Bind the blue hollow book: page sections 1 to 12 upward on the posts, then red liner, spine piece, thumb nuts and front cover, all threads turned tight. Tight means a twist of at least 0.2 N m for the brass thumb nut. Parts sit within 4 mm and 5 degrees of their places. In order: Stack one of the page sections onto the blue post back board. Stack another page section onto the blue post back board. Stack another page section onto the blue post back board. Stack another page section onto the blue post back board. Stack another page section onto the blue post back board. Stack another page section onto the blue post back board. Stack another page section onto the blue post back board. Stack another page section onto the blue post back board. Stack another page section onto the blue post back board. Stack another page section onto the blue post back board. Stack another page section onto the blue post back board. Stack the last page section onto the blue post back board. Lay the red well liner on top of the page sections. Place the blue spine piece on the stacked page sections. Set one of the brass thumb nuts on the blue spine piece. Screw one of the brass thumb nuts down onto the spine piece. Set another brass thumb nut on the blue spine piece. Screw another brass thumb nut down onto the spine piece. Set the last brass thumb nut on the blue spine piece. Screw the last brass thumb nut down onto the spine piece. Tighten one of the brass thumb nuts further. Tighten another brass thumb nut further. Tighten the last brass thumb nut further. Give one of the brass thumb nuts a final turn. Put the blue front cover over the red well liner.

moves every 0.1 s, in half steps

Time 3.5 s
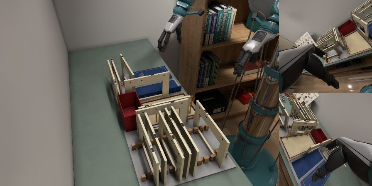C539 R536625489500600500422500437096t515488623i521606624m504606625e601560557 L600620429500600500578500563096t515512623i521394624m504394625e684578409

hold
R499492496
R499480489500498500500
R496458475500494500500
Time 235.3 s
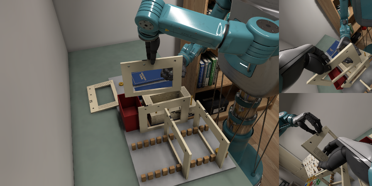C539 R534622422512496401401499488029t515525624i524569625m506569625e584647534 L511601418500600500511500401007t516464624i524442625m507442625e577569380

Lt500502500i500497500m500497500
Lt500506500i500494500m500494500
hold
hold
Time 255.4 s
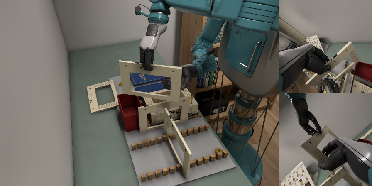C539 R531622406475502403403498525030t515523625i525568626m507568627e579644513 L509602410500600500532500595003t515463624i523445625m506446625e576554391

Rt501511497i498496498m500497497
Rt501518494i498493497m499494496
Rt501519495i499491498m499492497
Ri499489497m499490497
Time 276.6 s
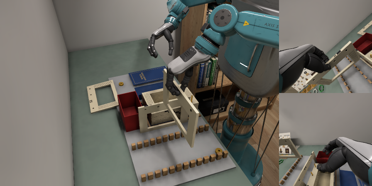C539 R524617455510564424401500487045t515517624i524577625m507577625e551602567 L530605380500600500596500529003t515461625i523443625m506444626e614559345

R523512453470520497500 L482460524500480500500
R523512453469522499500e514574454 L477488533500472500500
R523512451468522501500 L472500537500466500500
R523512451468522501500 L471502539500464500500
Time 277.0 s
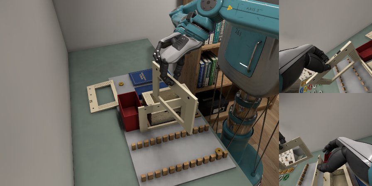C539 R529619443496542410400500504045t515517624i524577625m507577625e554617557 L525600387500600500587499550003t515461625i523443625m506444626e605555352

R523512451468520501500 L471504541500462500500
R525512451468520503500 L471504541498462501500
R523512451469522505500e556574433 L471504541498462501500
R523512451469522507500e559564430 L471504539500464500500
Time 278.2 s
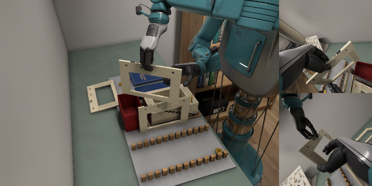C539 R533622411467500406406500533045t515517624i524577625m507577625e577643516 L509602410500600500533500594003t515461625i523443625m506444626e577554390

hold
hold
L498498499
hold
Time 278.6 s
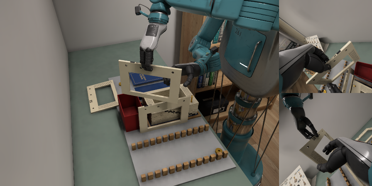C539 R533622411467500406406500533045t515517624i524577625m507577625e577643516 L508602410500600500532500595003t515461625i523443625m506444626e576554391

hold
hold
R497502495500498500500
R493502488
R491502476501496502500
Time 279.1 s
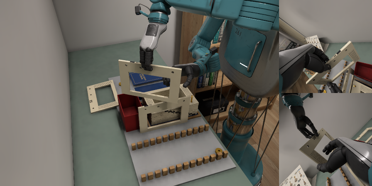C539 R533622410468500405405500532045t515517624i524577625m507577625e576643515 L508602410500600500533500595003t515461625i523443625m506444626e576554391

R488502469 L500500500
R489502476501496502500
R494502486
R497502495
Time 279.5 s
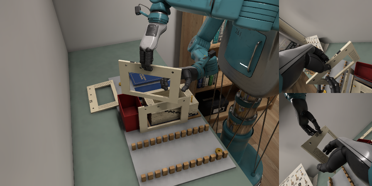C539 R531623404470500404405498530045t515517624i524577625m507577625e575641512 L508602410500600500533500595003t515461625i523443625m506444626e576554391

hold
hold
Rt500506500i500495500m500495500
R500500500t500511500i500490500m500489500
Rt500512500i500489500m500488500
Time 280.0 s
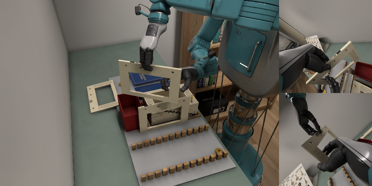C539 R531623404470500404404498530036t515521624i524572625m507573625e575641511 L508602410500600500533500595003t515461625i523443625m506444626e576554391

Rt500511500i500489500m500488500
Rt500502499i500500499m500499499
Rt501510497i499498499m499497498
Rt501518495i499495498m499495497
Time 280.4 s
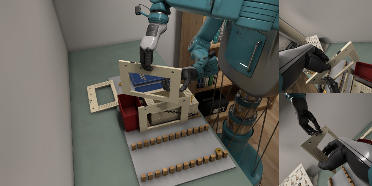C539 R531623404470500404404498530031t515524625i524569625m507569626e575641511 L508602410500600500533500595003t515461625i523443625m506444626e576554391

Rt501518495i499492498m499492497
Rt502518495i499490498m500490497
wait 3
Lt500490497i499505499m500505498
Lt501500500i500501500m500501500
Lt500501500i500499500m500499500
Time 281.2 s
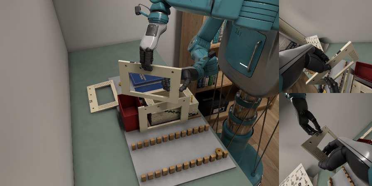C539 R531623404470500404405498530029t515525624i524569625m507569625e575641511 L508602410500600500533500595004t515462625i524443626m506443626e576554391

Lt500501500i500498500m500498500
Lt500501499i500497499m500498499
Lt500502500i500497500m500497500
Lt500508500i500493500m500493500
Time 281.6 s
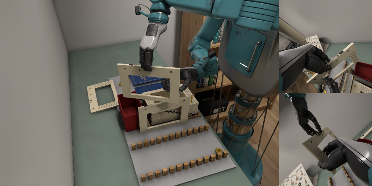C539 R531623404470500404404498530029t517525624i524569625m507568625e575641511 L508602410500600500533500595009t516464625i524440625m506441626e576554391

Rt499518495 Lt500507500m500495500
Li500497500
Li500501500
Li500501500
hold
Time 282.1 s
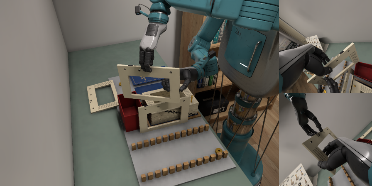C539 R531623404470500404404498530029t517525624i524569625m507568625e575641511 L508602410500600500533500595020t515471625i524435625m506436626e576554391

Rt497518495
hold
L500498500
L500496500
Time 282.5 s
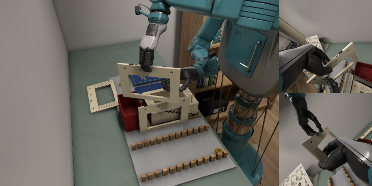C539 R531623404470500404404498530029t516525624i524569625m507568626e575641511 L508602410500600500533500595020t516471625i524436625m506436626e576554391

L500482500
R501500502502500501500 L502462501
R502500507506498500500 L502456499500506500500
R506502514513494498500 L506470495500514500500
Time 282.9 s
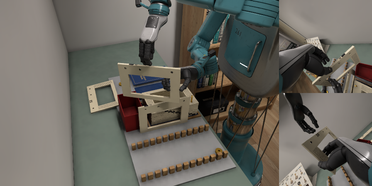C539 R531623405472503404404498528029t516525624i524569625m507568626e575641512 L509595410500600500535500593020t516471625i524436625m506436626e577551391

R509504524522492496500 L507488490500522500500
R511504533529490494500e466486538 L510502486500530500500
R514504536533488493500e459480540 L512508487500536500500
R516506536535486494500e460476536 L513510485500538500500
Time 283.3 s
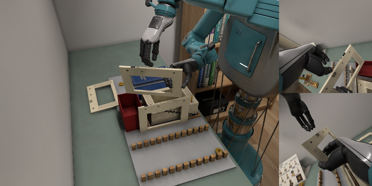C539 R534625412480525405402497520029t515525624i524569625m507568626e569639520 L511595407500600500556500583020t516471625i524436625m506436626e581550382

R518506537537486495500e463474533 L513510485501540498500
R516504538537488497500e465472527 L513508485501540498500
R514506538537488497500e464472522 L513508485500538500500
R514506536537488497500e465472519 L513510485500538500500
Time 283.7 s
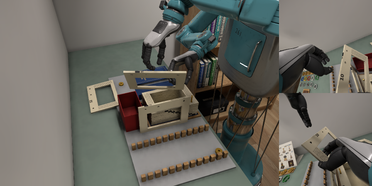C539 R538627421490550414401497510029t515525624i524569625m507568626e561633526 L514597404500600499577501563020t516471625i524436625m506436626e587551372

R516506536536488498500e469472513 L513510485502538501500
R516506536535488500500e472470510 L513510485502538501500
R517506534535486500500 L513510485500538500500
R515506534535486500500 L513508485500538500500
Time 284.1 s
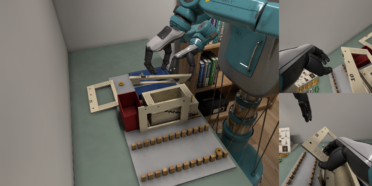C539 R542630429497571429400496500029t515525624i524569625m507568626e555627528 L516599401500600500592501539020t516471625i524436625m506436626e593554362

R515506534537488501500 L513508485501538498500
R517506534537488503500 L513510485501538498500e531514468
R517508532536488505500 L513510485500538500500e532510470
R517508534536488505500 L513508485502538501500
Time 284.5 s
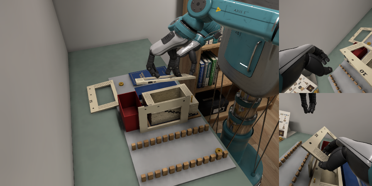C539 R545632437501587451401496490029t514525624i524569625m507569626e551622528 L519601398500600500599500512020t516471625i524436625m506436626e600557355

R517508534536488505500 L513508485502538501500
R517508532536488507500 L513510485500538500500
R517508532536488507500e483474487 L513510485500538500500
R519508533536488507500e481468486 L513508485500538500500
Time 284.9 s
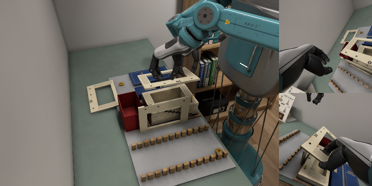C539 R549634445501597475402495480028t514525624i524569625m507569626e547617525 L522603394500600500599500483020t516471625i524436625m506436626e605561350

R518512531533490508500e479462487 L513510485500538500500
R515516526527490508500e478460489 L511510485500538500500
R511526520519492506500e482468497 L513510485501538498500
R505540512511496503500t502517496m499489496e493486504 L513508485501538498500
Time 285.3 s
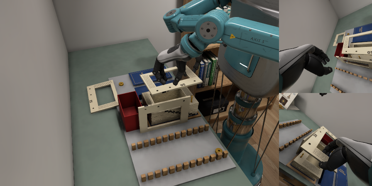C539 R552639451497600493404495473028t513525624i524569625m507569626e543610523 L525605391500600500590500457020t516471625i524436625m506436626e609565347

R503550505506500502500e503506509 L513508485500538500500
R501556502e509518511 L513510485500538500500
R500554500 L513510485500540500500
R500544500 L513510485500540500500
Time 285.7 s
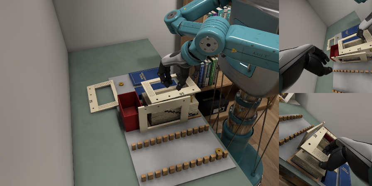C539 R552651451497600495404495473029t513525624i524569625m506569626e544612525 L527607388500600500574500433020t516471625i524436625m506436626e610568346

R500530500 L513508485500538500500
R500514500t503517496 L513508485500538500500
R500504500 L513510485500538500500
L513510485500538500500
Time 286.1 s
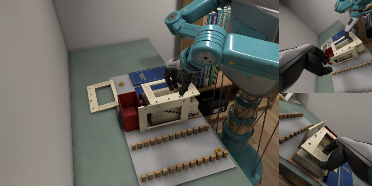C539 R552654451497600494404495473029t514525624i524569625m506569626e545614526 L530609385500600501553501415020t516471625i524436625m506436626e608572346

R500500500 L512510487498538499500
L510508486498538499500
L510506488500530500500
L507506492500520500500
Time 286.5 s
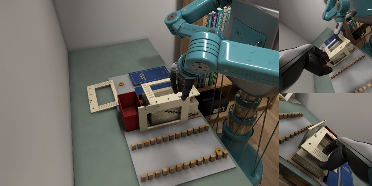C539 R552654451497600494404495473029t514525624i524569625m506569626e545614526 L532610382499600500531501405020t516471625i524436625m506436626e605574348

L504504495500512500500
hold
hold
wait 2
R500500500498500501500
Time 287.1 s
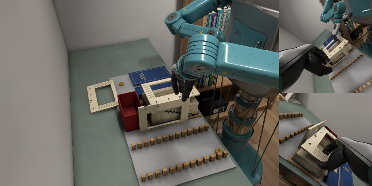C539 R552654451497600494404495473029t514525624i524569625m506569626e546614526 L532611382499600500527501404020t516471625i524436625m506436626e605574348

hold
R501502502496500501500
R502502501
R500504500
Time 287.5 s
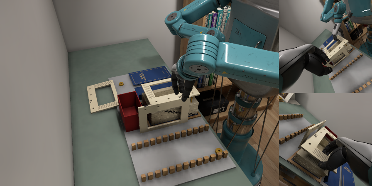C539 R552654451496600492404494473029t514525624i524569625m506569626e546615527 L532611382500600500527500404020t516471625i524436625m506436626e605574348

R500510500
R500514500
R500516500
R500514500
